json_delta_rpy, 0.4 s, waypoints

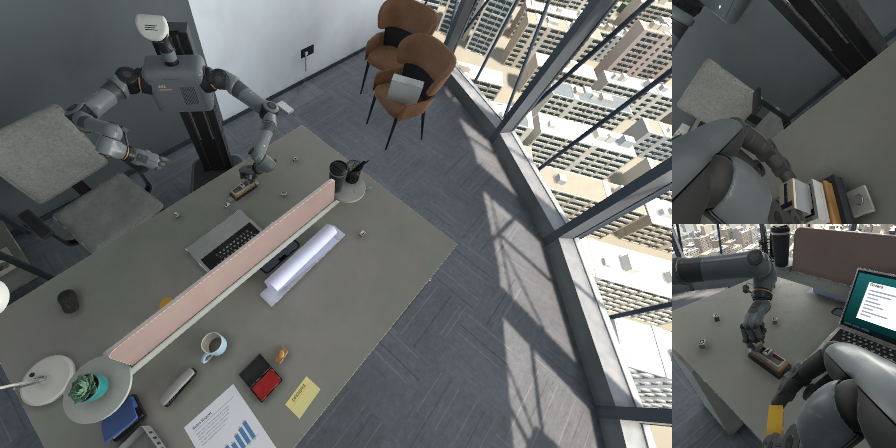R 544 -58 272, -56 18 -81, 49 86 -14, 12, tips 17 27 124, 25 65 125, 6 45 64, -14 43 57. L 530 293 65, 10 -22 -97, 61 79 -11, 12, tips 16 -27 123, 25 -65 124, 6 -45 64, -14 -43 56. Base. Camera 1590 454 1358, -48 18 -86, 19 98 10

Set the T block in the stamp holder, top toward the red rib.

{"right": {"position": {"x": 0.0, "y": -0.1, "z": 0.2}, "grip": 0.00, "thumb": {"thumb_x": 3.4, "thumb_y": 16.8, "thumb_z": -4.7}, "index": {"index_x": -1.4, "index_y": -16.0, "index_z": -5.4}, "middle": {"middle_x": 0.0, "middle_y": 0.0, "middle_z": -0.1}, "ring": {"ring_x": 0.1, "ring_y": 0.1, "ring_z": 0.0}}, "left": {"position": {"x": -1.9, "y": 2.3, "z": -8.1}, "grip": 0.00, "thumb": {"thumb_x": 3.6, "thumb_y": -14.7, "thumb_z": -4.0}, "index": {"index_x": -1.0, "index_y": 13.9, "index_z": -4.2}, "middle": {"middle_x": 0.0, "middle_y": -0.1, "middle_z": 0.0}, "ring": {"ring_x": 0.1, "ring_y": 0.0, "ring_z": -0.1}}}
